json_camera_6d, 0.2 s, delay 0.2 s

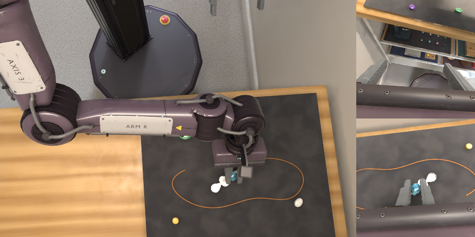R 135 144 765, 2 71 70, -100 5 -2, 17. L 146 -276 778, 5 77 64, -98 16 -11, 110. Base. Camera 840, 2 -13 -99
{"right": {"position": [0.135, 0.144, 0.765], "rotation": [0.052, 0.703, -0.709, -0.999, 0.049, -0.024], "gripper": 0.017}, "left": {"position": [0.146, -0.276, 0.778], "rotation": [0.189, 0.620, -0.762, -0.980, 0.161, -0.113], "gripper": 0.110}, "base": [0.000, 0.000, 0.000]}

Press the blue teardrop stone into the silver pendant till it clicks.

{"right": {"position": [0.116, 0.159, 0.767], "rotation": [-0.182, 0.677, -0.713, -0.969, -0.246, 0.014], "gripper": 0.000}, "left": {"position": [0.145, -0.276, 0.778], "rotation": [0.189, 0.619, -0.762, -0.981, 0.161, -0.112], "gripper": 0.110}, "base": [0.000, 0.000, 0.000]}
